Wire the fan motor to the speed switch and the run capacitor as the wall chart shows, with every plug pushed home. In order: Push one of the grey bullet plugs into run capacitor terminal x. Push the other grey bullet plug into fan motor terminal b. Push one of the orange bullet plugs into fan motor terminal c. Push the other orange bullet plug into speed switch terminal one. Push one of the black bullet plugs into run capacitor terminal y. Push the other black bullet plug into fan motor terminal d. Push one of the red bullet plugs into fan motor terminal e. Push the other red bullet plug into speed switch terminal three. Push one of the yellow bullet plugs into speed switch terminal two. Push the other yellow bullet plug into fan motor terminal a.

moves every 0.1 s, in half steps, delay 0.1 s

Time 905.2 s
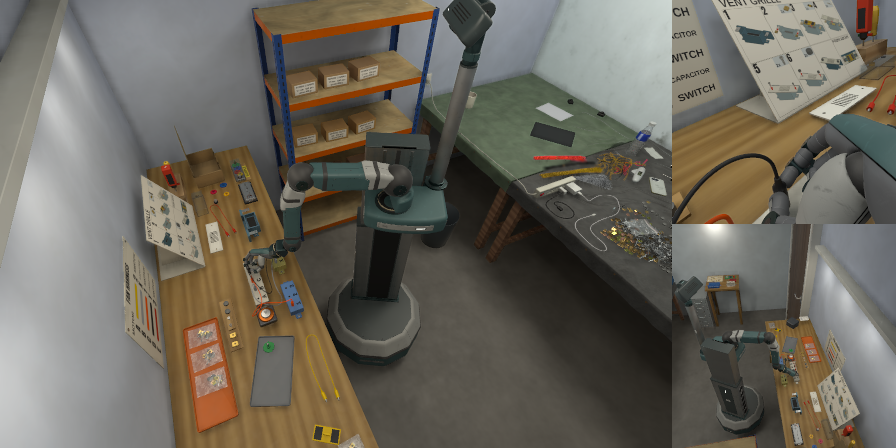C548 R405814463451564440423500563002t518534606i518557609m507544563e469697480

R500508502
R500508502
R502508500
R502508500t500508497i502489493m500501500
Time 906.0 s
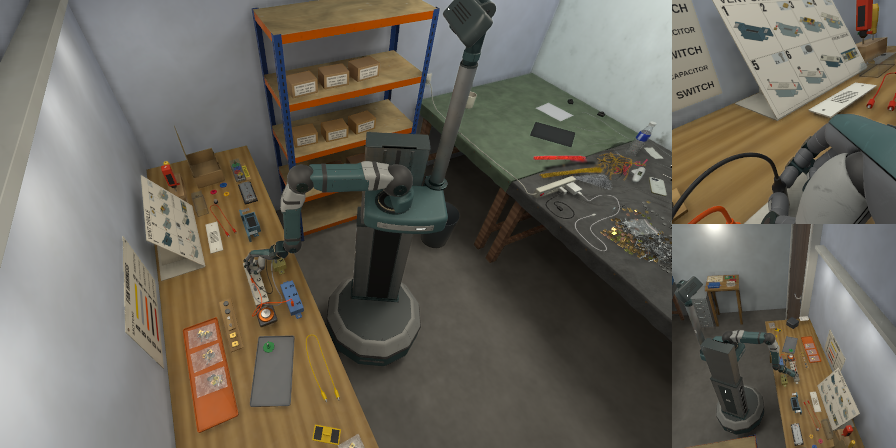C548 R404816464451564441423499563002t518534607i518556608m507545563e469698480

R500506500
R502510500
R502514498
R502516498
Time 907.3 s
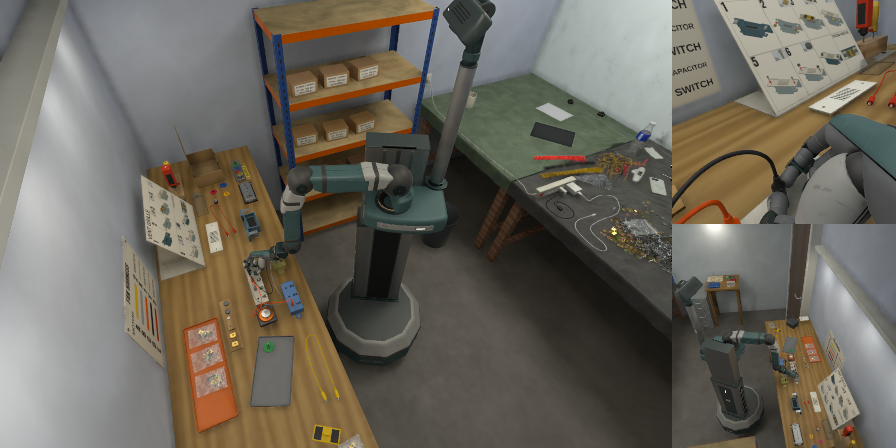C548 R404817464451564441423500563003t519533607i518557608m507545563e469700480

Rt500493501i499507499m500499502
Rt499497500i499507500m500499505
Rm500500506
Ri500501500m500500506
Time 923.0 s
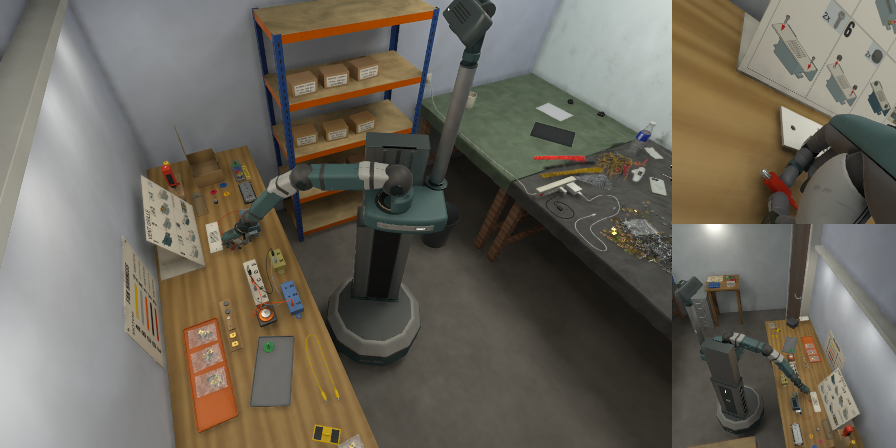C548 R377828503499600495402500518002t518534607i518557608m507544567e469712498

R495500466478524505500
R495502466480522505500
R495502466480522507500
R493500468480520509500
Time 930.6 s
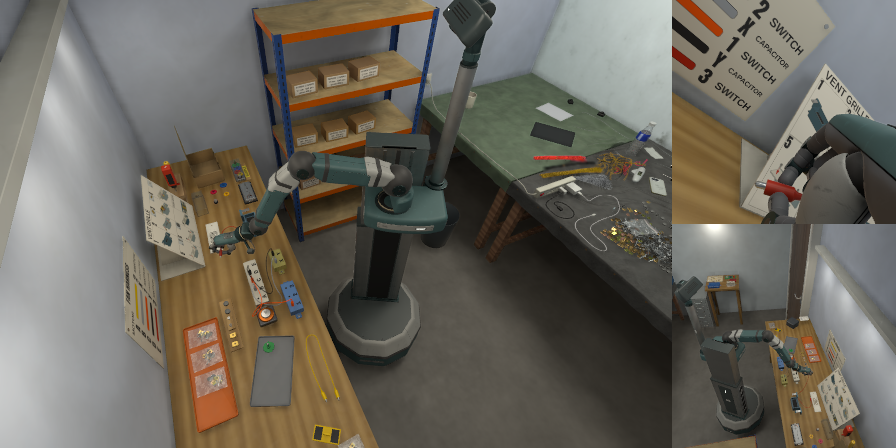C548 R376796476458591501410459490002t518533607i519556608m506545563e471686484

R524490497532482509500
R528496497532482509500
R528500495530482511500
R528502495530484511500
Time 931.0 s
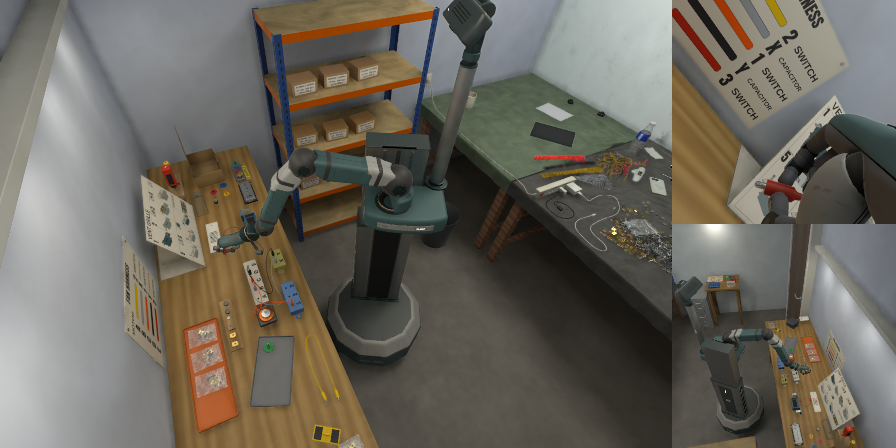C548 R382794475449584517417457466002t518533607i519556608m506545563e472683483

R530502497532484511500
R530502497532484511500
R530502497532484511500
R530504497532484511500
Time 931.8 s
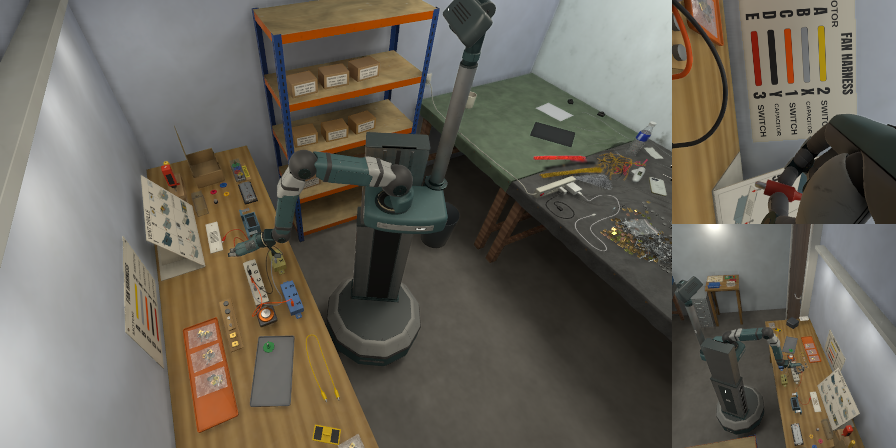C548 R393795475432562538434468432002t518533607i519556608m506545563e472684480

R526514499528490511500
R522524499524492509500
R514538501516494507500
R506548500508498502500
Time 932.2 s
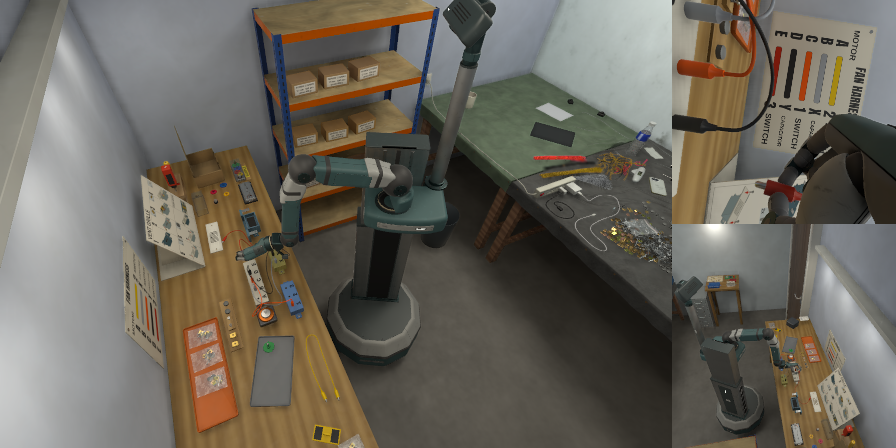C548 R398798475424549543441478422002t518533607i519556608m506545563e471690479

R502548500504498502500
R502540500
R502522500500500500500
R500506500
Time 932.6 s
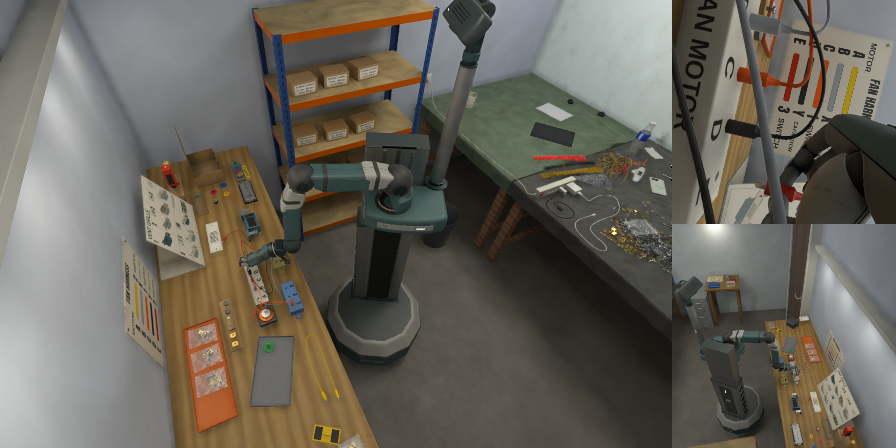C548 R398807475423547544442479421002t518533607i519556608m506545563e469698478

hold
hold
R498510500498500492500
R498520502499502486500
R498524502498502488500t501508496i502492496
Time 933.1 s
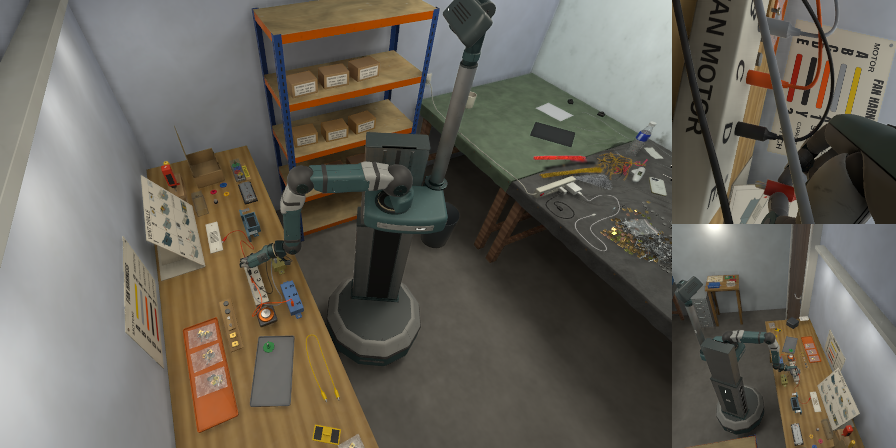C548 R398809475425550544441481422002t518533607i519556608m506545563e469698479

R498522500
R500518500500500496500
R500514500t500510495i501490495
R500512500t501511494i501489494
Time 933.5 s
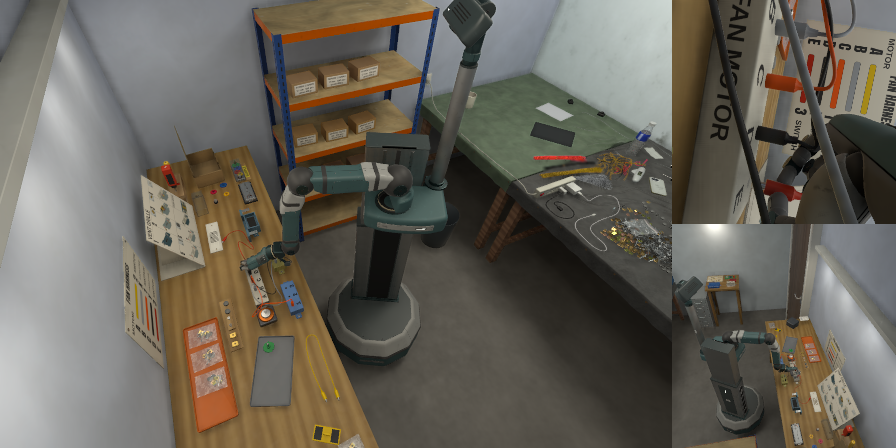C548 R398813475428554544439483422002t518533607i520556608m506545563e469700479

R502512500t501513493i502488493
R502510498t501515492i503486492
R502510498t501516491i503485491
Rt502517491i503484490
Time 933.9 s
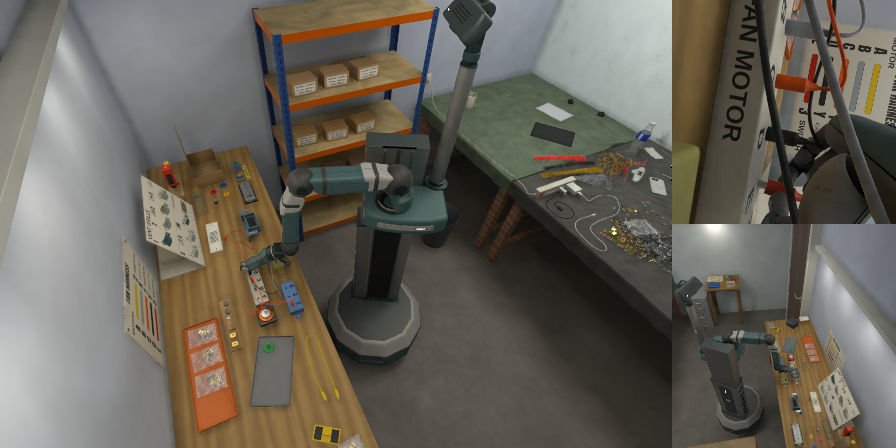C548 R398815476428554544439483422001t517534607i519555608m506545563e469702479

hold
hold
hold
R504506500
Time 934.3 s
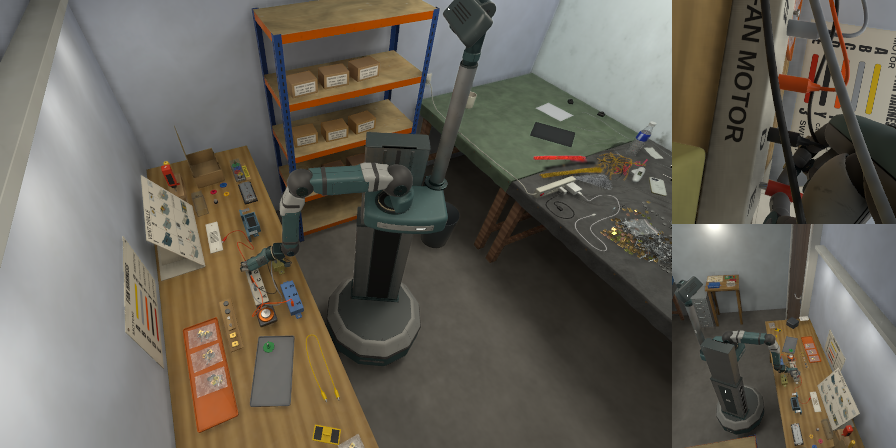C548 R398815476428554544439483422000t517534607i519555608m506545563e469702479

R504506502
R502506498
R500506496
hold
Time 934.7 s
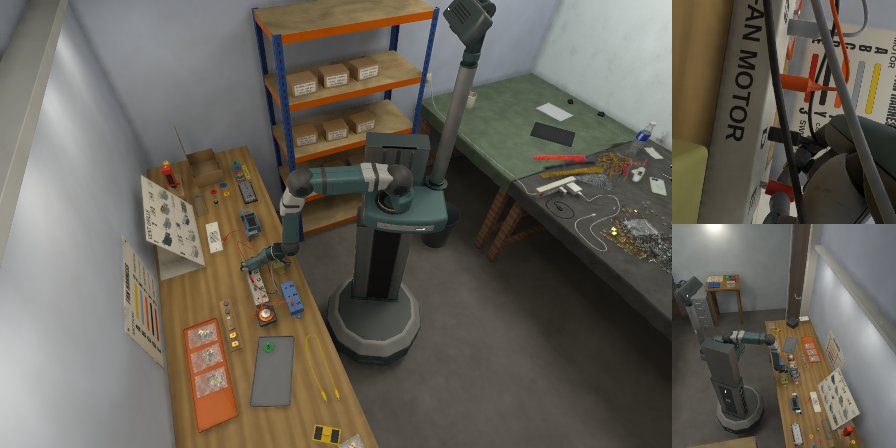C548 R398815476428554544439483422000t517534607i519555608m506545563e469702479

R504504500
hold
R502504500
hold
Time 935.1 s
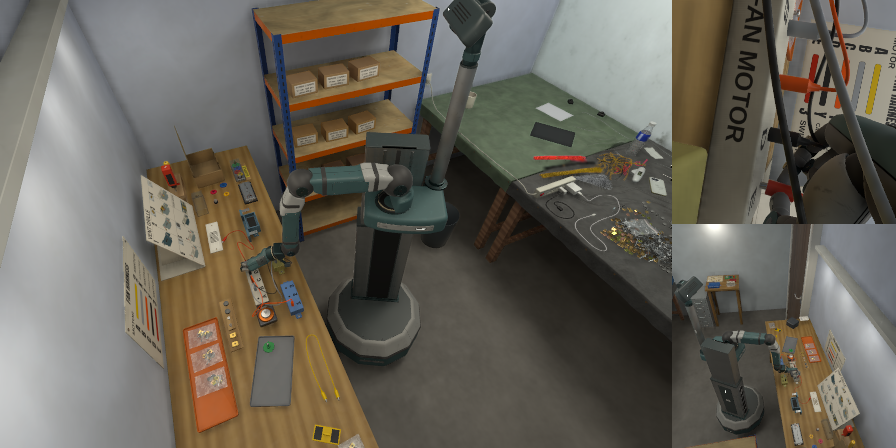C548 R398815476428554544439483422000t517535607i519555608m506545563e469702479

hold
R502506498t504522485i504479485
Rt504523484i504478484
R504504496502498504500t504524484
R506502496502498506500i505478484
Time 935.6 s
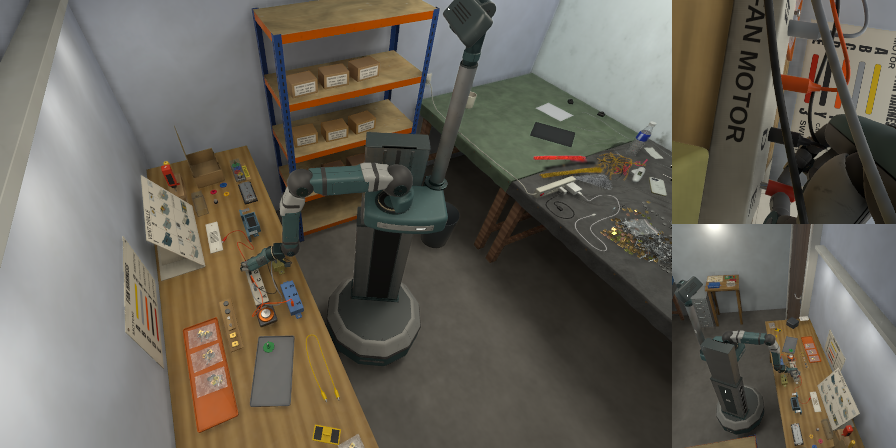C548 R398815476428554544440483422000t517535607i519555608m506545563e469702479

R506506496
R504510498
R504516498
R504520498
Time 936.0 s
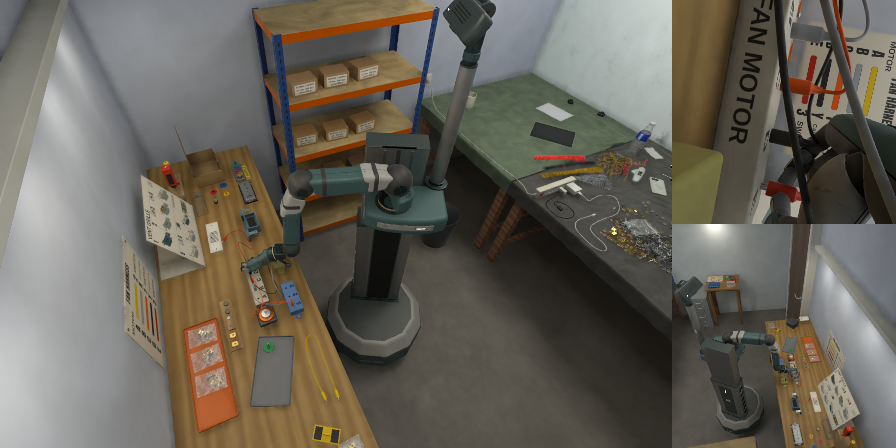C548 R398816475427552544440482422000t516535607i519555608m506545563e469704479

R506522498
R506522500
hold
hold
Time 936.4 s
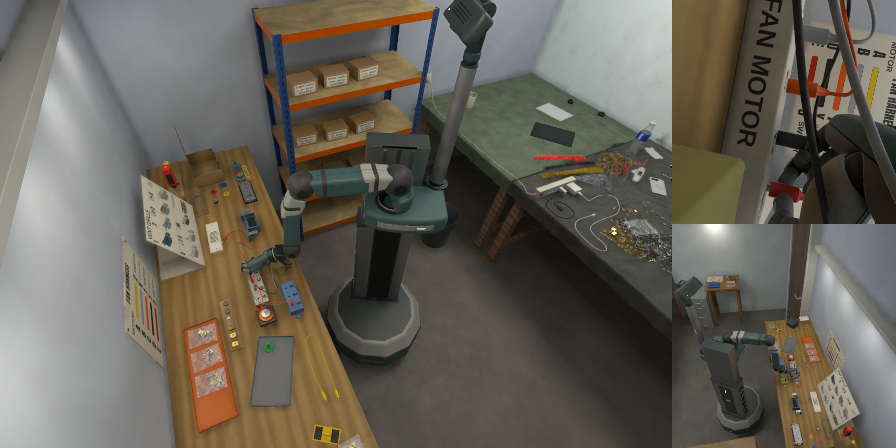C548 R398817475427552544440481422000t514535606i519555608m506545563e469705479

R504514500
hold
R504510500t507522486i505479485
R504504500t505514492i503488492m500500502
R504498500t504501498i500502498m500499508
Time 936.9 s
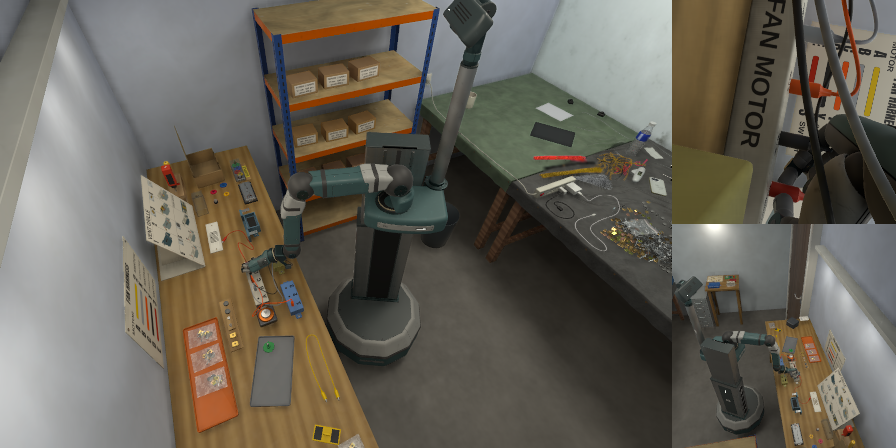C548 R398817475427552544440482422000t514535606i519555608m506545563e469705479

Rt503494501i499509500m500499510
R502500498t502493501i499509500m500500508
Rt501493502i499508501m500501506
Rt500498500i499505500m500501504
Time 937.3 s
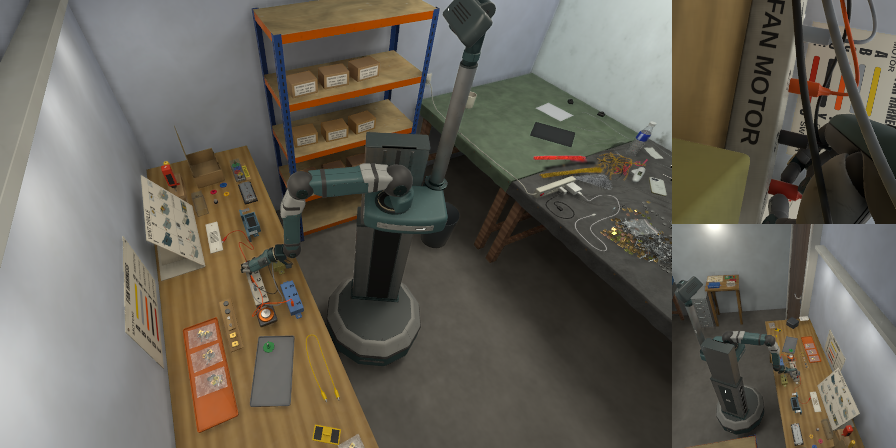C548 R399817476427552544440482422009t517529607i518564608m506544573e469704479

R500500498500500502500i500501500m500500503
Rt500501499i500498500
Rt500501499
Rm499500500
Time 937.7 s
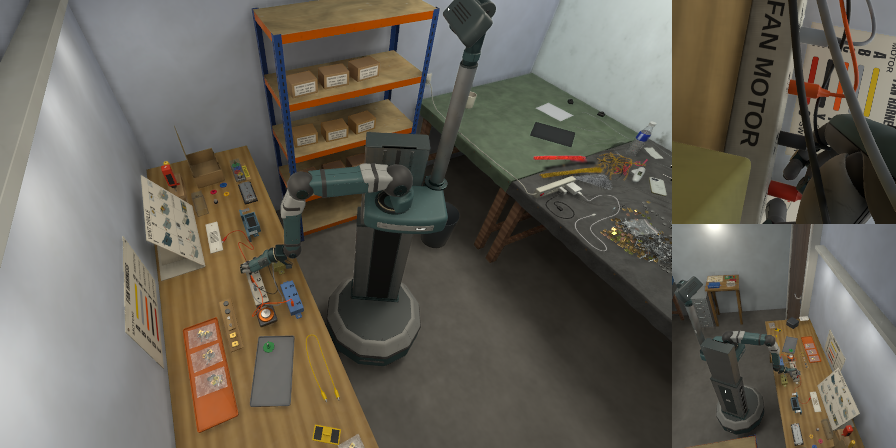C548 R399817475427552544440482422011t517529606i517566608m506544576e469705479

R498498500502500496500m500500499
R498496498507498486500i500499500
R498494498511496478500
R500492498513496476500
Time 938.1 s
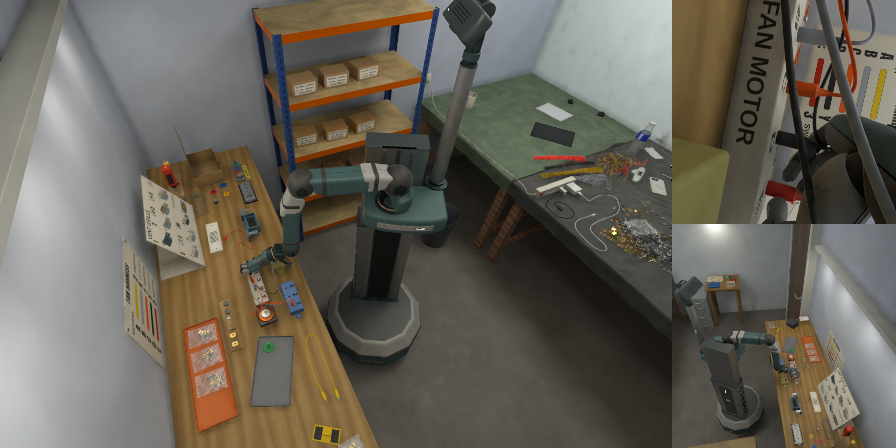C548 R399817475431556545440490420010t517529606i517565608m506543575e469700478

R500494500511496478500m500500499
R500496500
hold
hold
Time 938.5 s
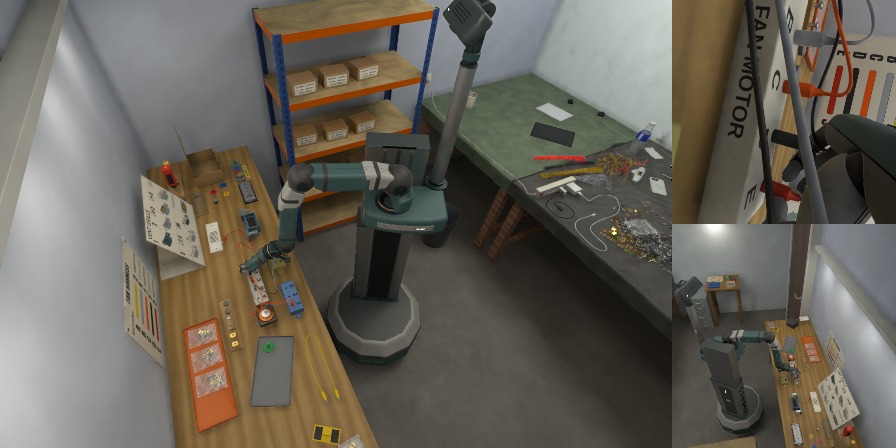C548 R399816475435560547441500419010t517529606i517565608m506543574e470696478

Rt500503500i500496500
Rt500505500i501495500
Ri501495500
Ri501495500
Rt500499500i500495500
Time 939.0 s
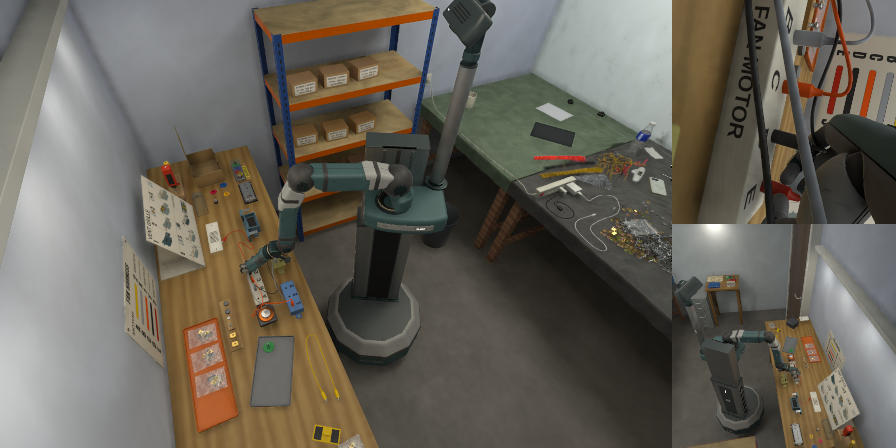C548 R399816475435560547441500419003t517533606i518560608m506543574e470696478

Rt500496500i500495500
Rt500500499i500498499
Rt501504498i501496497m500500497
hold
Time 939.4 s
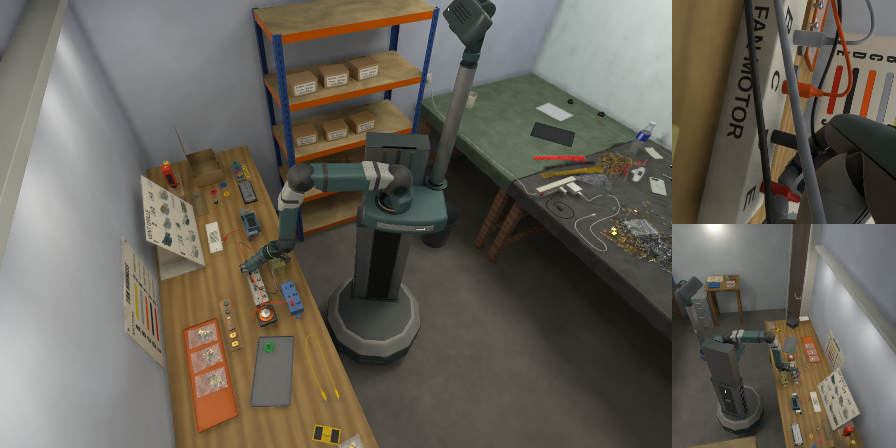C548 R399816475435560547441500419003t517532606i518556608m506543574e470696478

Rm500500497
Rt500503499m500500497
Rm500500497
Ri501496498m500500497
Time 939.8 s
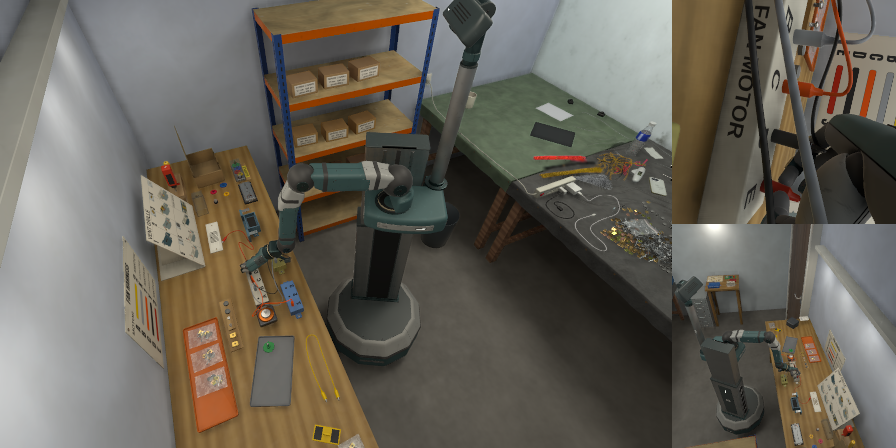C548 R399816475435560547441500419001t518534606i519557608m506544570e470696478

Rt500503499i501495498m500500497
Rt501508496i502491495
Rt501513493i502486492m500501498
R500504500t501515492i502484490m500501498
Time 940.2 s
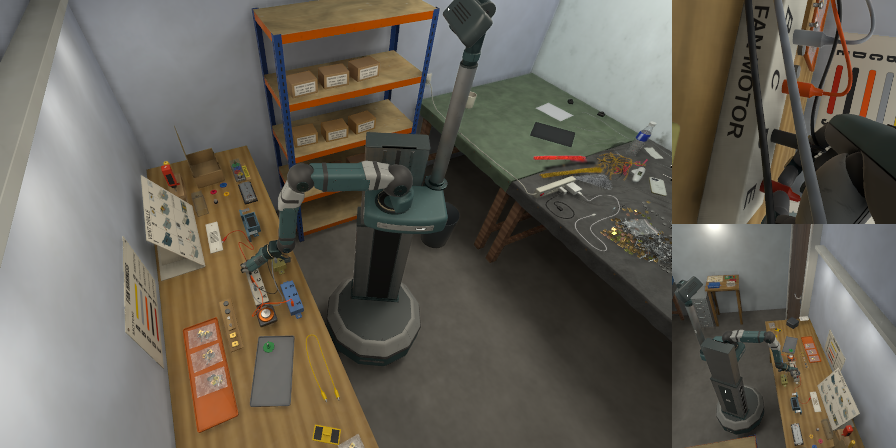C548 R399816475435560547441500419001t518535606i520557608m506544567e470695478

R500508500i502484490m500501498
R502512500m500501498
R500514500m500500498
Rt503515492
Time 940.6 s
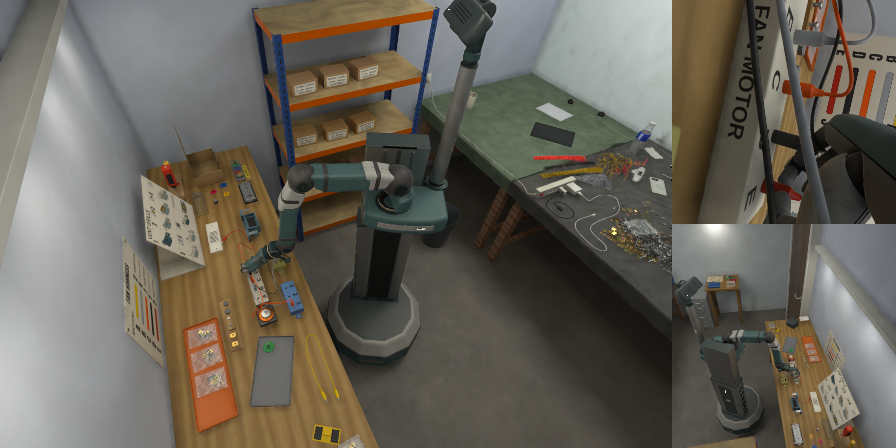C548 R399816475435560547441499419001t516535605i518557608m506545564e470696478

hold
hold
R500504500t503514493i503485491
R500500500t503508497i502492495m500499504
R500498502t502499500i500503498m500500507
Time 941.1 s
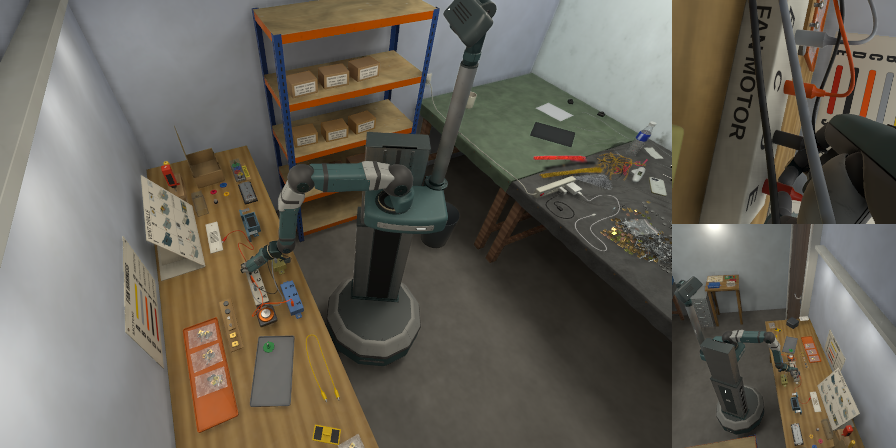C548 R399816475435560547441499419000t516535606i519556608m506545563e470696478

Rt501494502i499508499m500499510
Rt500493503i498509500
R500500500t500495501
Rt500499499i500502500
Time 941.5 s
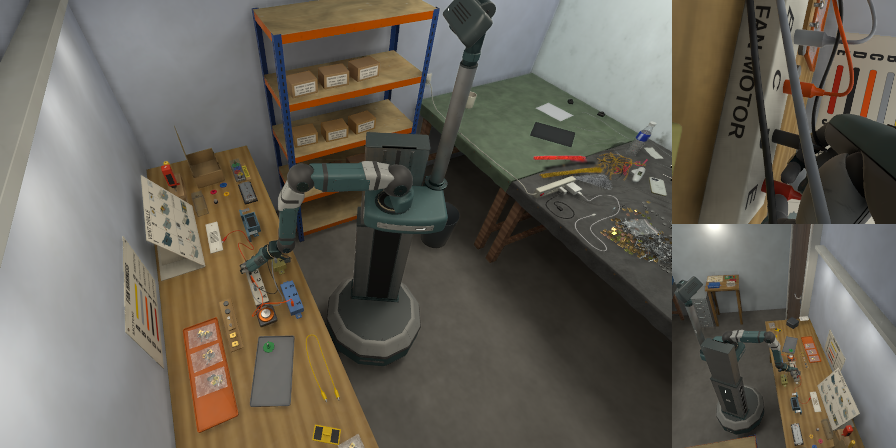C548 R399816475435560547441500419010t518529608i518564608m506543573e470696478

Ri500499500
R500498500t500498499i500502500
R500486500
R502472498
R506460494
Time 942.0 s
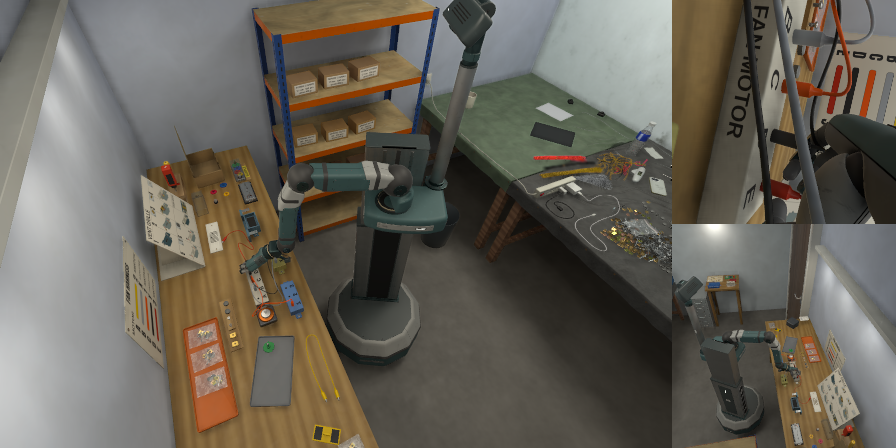C548 R399814475435560547441500419013t518527606i517567608m506543574e470693478

R512454492500498500500
R518454489
R523454485500496500500
R521448487
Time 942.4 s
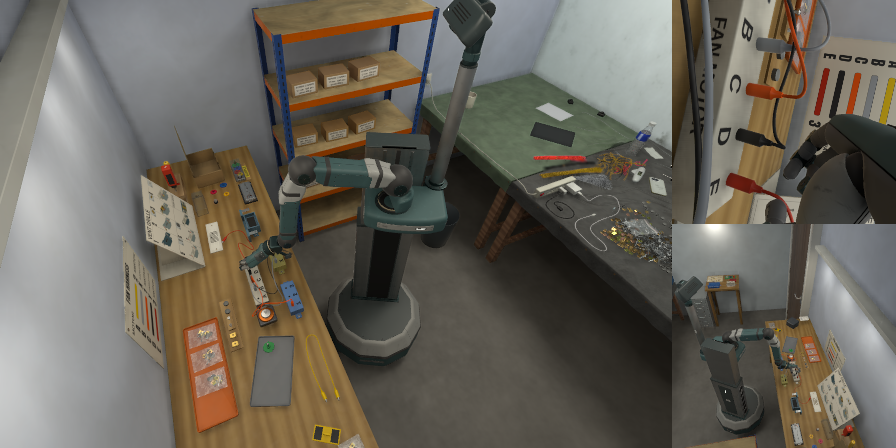C548 R402805473434560546443499418014t518527606i517568608m506543574e473683477

R514444491498498498500
R502448500494504498500
R490458510488510496500
R479474519482516495500
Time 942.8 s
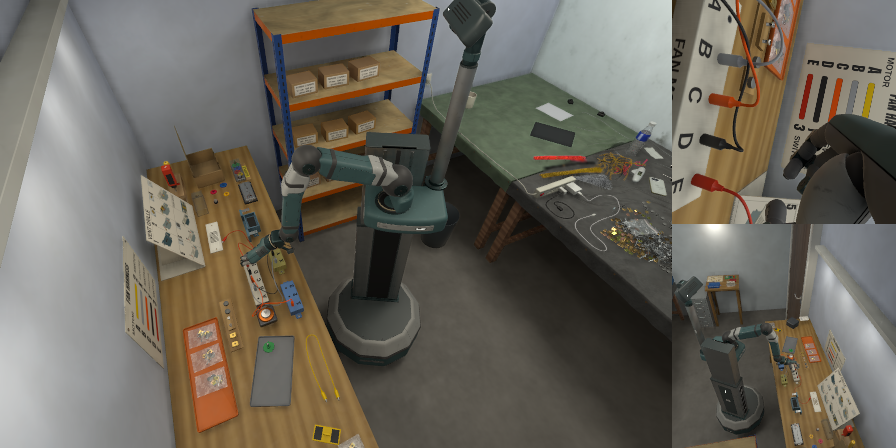C548 R404794472435562544442498419014t518527606i517568608m506543574e477673478

R473486527476520493500
R473496531474524493500
R471498531472524493500
R471500533472524495500
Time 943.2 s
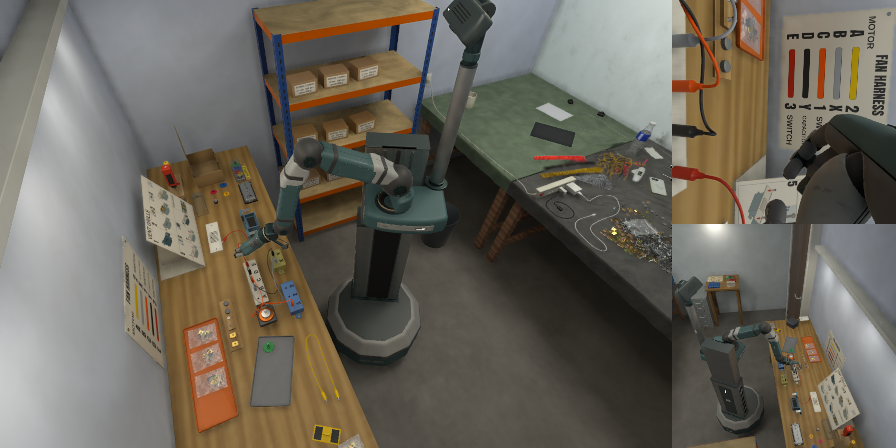C548 R399791477445573541430487430014t518527606i517568608m506543574e477672482

R471500535472524495500
R471500535472524495500
R473500535472526495500
R473500535472526495500
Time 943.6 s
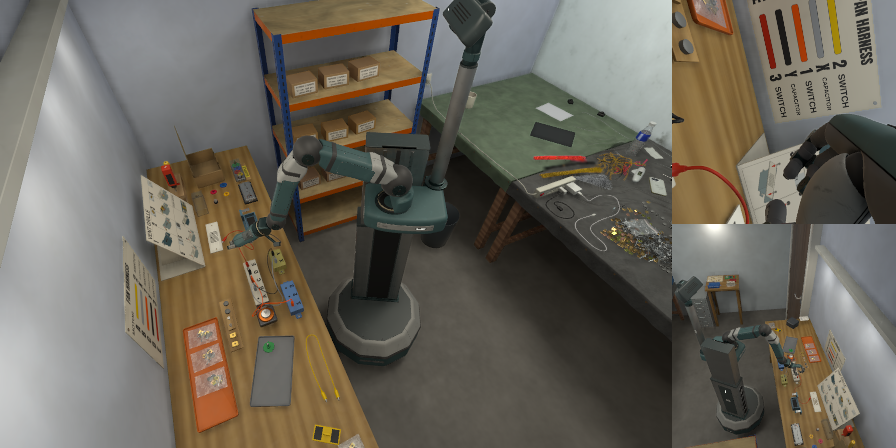C548 R393792484456583534418478448014t518527606i517568608m506543574e476673486

R473498535472526495500
R475498535474524497500
R477498537474526497500
R477498537472526497500
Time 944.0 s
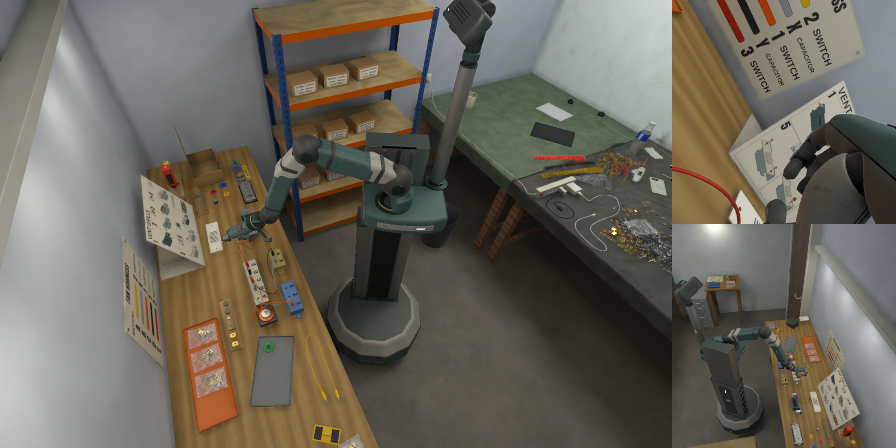C548 R388792491464590524409472469014t518527606i517568608m506543574e475675491

R477498537472526497500
R477500537474526499500
R477500539474526499500
R479500539474526499500
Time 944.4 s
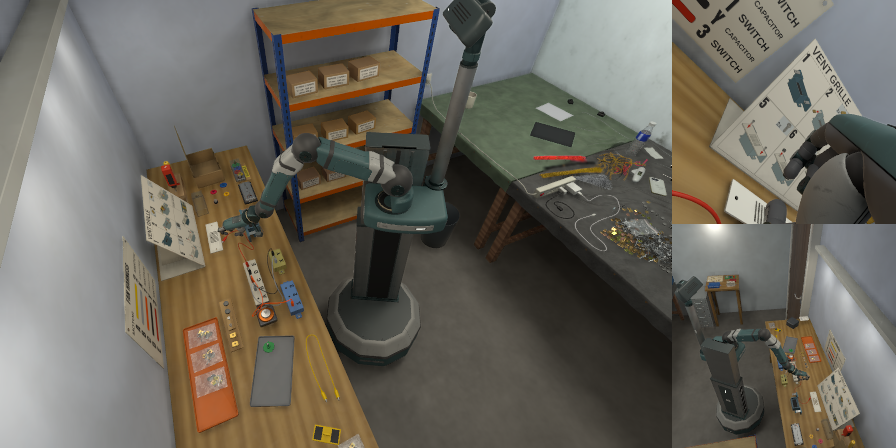C548 R382792499470595510405470497014t518527606i517568608m506543574e474677495

R481502539474526499500
R481506539472526499500
R481512537472526499500
R485522535474526499500
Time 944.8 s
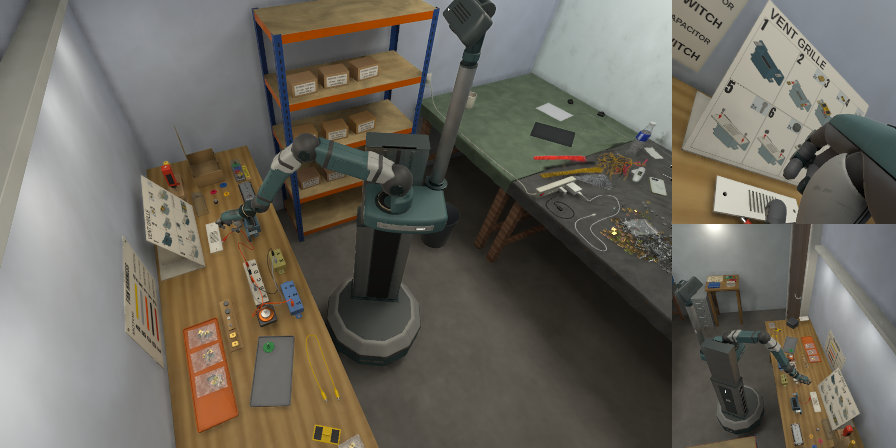C548 R378794507472596496406473521014t518527606i517568608m506543574e473681499

R487526532474526501500
R489528532474526501500
R487530532474526501500
R487530532472526501500
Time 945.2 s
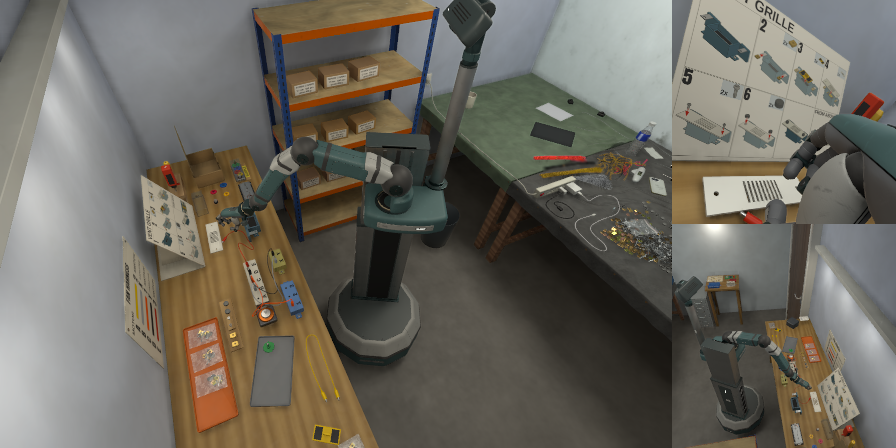C548 R375799512470594485411478541014t518527606i517568608m506543574e472688503

R489530532474528501500
R491530534474528503500
R489530532474526503500
R489532532474526501500
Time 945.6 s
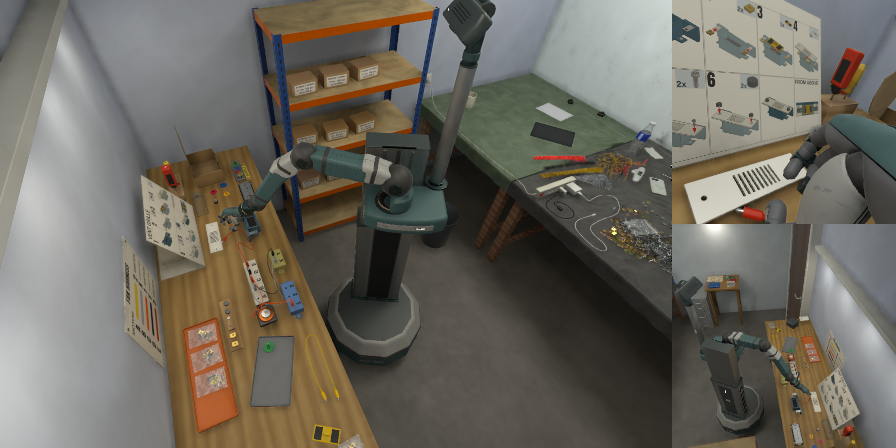C548 R373805518465589473422488561014t518527606i517568608m506543574e471696506

R491534532476526501500
R495538526480520503500
R495542518486514501500
R498542512492508502500
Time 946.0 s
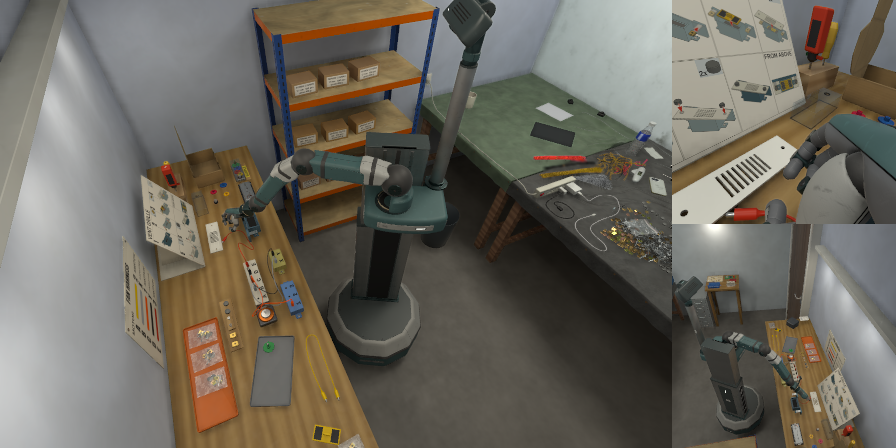C548 R370813523459584465434498575014t518527606i517568608m506543574e470706509

R500538508496504502500
R500522504
R500506502500500500500
hold
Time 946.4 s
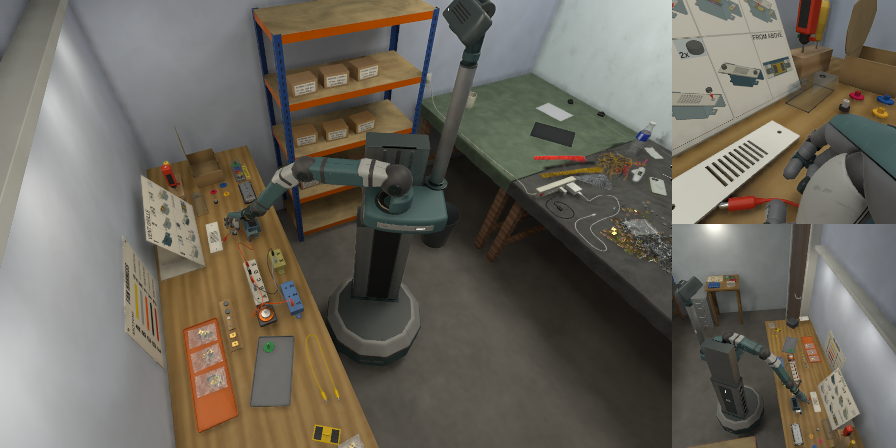C548 R370819524457583464436500577014t518527606i517568608m506543574e470712509

hold
R490508490500498500500
R477516477500496500500
R471522469500494500500
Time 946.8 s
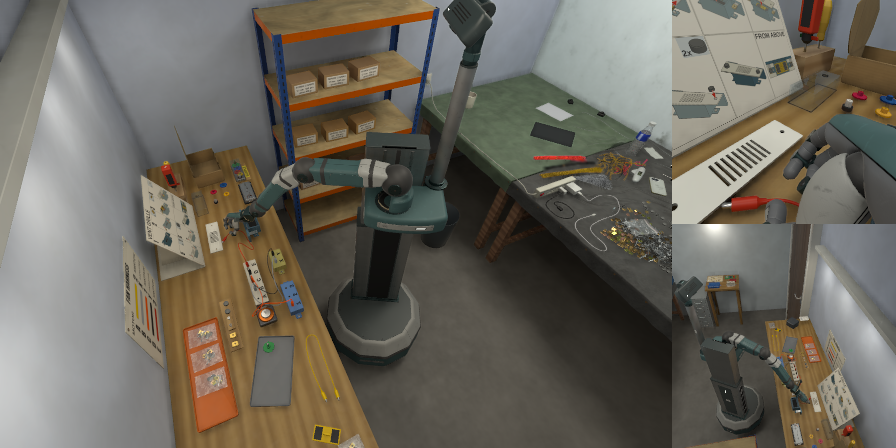C548 R368820522458583463435500576014t518527606i517568608m506543574e470715508

R473522469500494500500
R483526479
R492528492
R500526498
